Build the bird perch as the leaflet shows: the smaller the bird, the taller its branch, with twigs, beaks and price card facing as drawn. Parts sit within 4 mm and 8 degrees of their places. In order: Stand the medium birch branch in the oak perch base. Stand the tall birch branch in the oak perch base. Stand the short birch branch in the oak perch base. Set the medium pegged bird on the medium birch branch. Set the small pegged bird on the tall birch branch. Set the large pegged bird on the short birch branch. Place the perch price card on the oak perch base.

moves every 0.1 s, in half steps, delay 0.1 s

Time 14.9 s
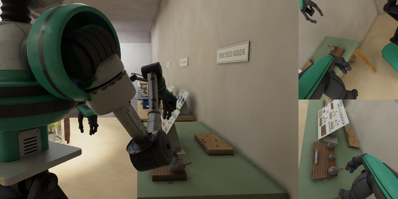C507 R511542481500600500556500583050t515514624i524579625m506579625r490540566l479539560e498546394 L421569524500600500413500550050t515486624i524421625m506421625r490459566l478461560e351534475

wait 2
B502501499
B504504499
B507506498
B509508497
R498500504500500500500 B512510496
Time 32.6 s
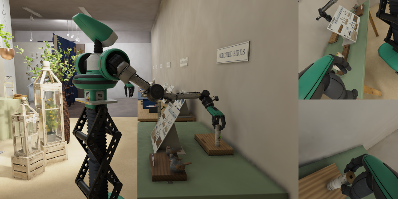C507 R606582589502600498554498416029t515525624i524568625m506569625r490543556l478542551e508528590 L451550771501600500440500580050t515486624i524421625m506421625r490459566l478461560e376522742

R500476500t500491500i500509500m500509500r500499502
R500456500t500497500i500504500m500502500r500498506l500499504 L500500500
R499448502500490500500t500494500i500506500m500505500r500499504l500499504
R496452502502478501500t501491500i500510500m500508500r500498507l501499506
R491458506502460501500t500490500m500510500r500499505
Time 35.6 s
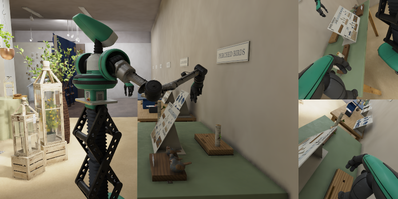C507 R571541616500600500491500600061t514509624i524585625m506585625r490540566l478539559e506521562 L451550771500600500440500580050t515486624i524421625m506421625r490459566l478461560e377522742

R479488517499460502500e518474509
R486490512502472501500e514472498
R492494504502486501500e508480493
hold
hold
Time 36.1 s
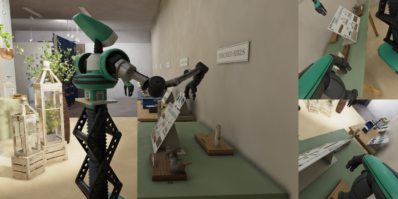C507 R568538619500600500465500594061t514509624i524585625m506585625r490540566l478539559e509516563 L451550771500600500440500580050t515486624i524421625m506421625r490459566l478461560e377522742

R500498500500500500500
hold
B500501497
R500500500 B502503488
B503507474
B505511459
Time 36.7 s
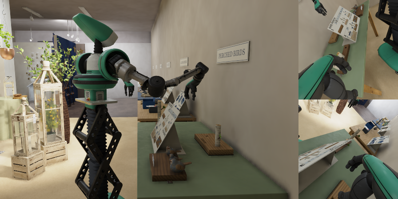C507 R567538616500600500467500595061t514509624i524585625m506585625r490540566l478539559e506516562 L453550771500600500442500581050t515486624i524421625m506421625r490459566l478461560e380522745

B506515447
B509518437
B510520428
B511521422
B510521419
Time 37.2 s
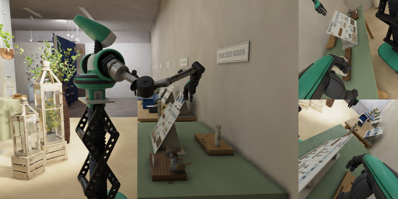C507 R558538594500600500488500599061t514509624i524585625m506585625r490540566l478539559e486516552 L479550769500600500460500592050t515486624i524421625m506421625r490459566l478461560e404522759

B511521419
B510521421
B510520427
B508518435
B507515446
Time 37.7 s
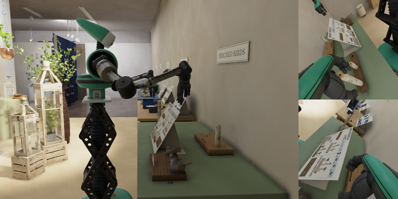C507 R541538568500600500515500599061t514509624i524585625m506585625r490540566l478539559e461516547 L511550757500600500486500599050t515486624i524421625m506421625r490459566l478461560e435522768

B505511458
B504507472
hold
hold
hold
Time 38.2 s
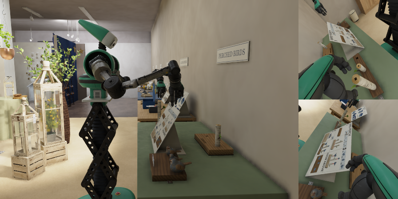C507 R533538559500600500525500597061t514509624i524585625m506585625r490540566l478539559e452516547 L523550750500600500496500600050t515486624i524421625m506421625r490459566l478461560e446522769

hold
hold
hold
hold
hold
